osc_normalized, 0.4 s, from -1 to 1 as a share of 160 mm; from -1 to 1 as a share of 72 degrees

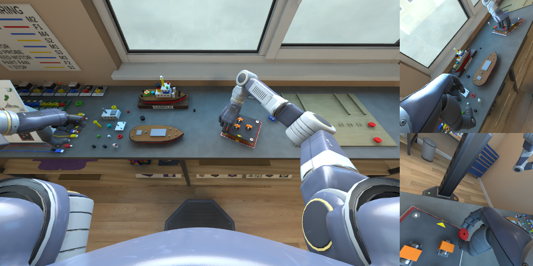R 500 -145 54, 0 -1 -100, -83 56 0, 26, tips 15 26 125, 24 67 125, 7 67 125, -10 40 66, -21 39 59. L 344 421 232, 0 -1 -100, -88 48 0, 21, tips 17 -22 107, 17 -72 108, 6 -43 74, -10 -40 66, -21 -39 60. Base. Head 0 57. Camera 103 1 631, 54 0 -84, 0 -100 0

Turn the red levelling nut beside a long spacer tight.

[0.003, -0.004, -0.006, 0.004, 0.001, -0.492, 0.82, 0.007, 0.062, -0.017, -0.006, -0.025, -0.006, -0.003, -0.018, -0.010, 0.000, -0.001, -0.016, 0.005, 0.002, -0.014, 0.001, 0.000, 0.000, 0.000, 0.000, 0.000, 0.57, 0.000, 0.000, 0.000, 0.000, 0.000, 0.000, 0.000, 0.000, 0.000, 0.000, 0.000, 0.000, 0.000, 0.000, 0.000, 0.000, 0.000, 0.000, 0.000, 0.000]
